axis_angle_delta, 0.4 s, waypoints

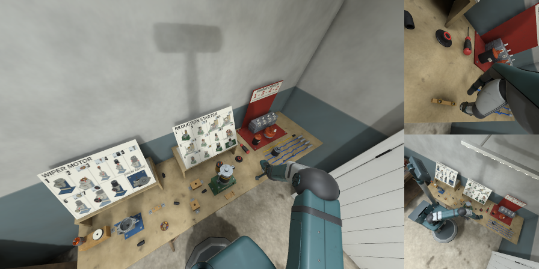R 554 406 74, 26 -14 -95, 48 88 0, 10, tips 15 29 124, 16 64 125, 6 43 75. Base. Head 62 50. Camera -23 242 961, 30 57 -77, 88 -47 0

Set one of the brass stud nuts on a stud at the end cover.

position: 1.1 -0.7 -5.7; rotation: 0.04 -0.72 -0.69 0.9; gripper: 1.0; thumb: 0.0 -0.1 0.0; index: 0.0 0.0 0.0; middle: 0.0 0.0 0.0
base: 0.0 0.0 0.0
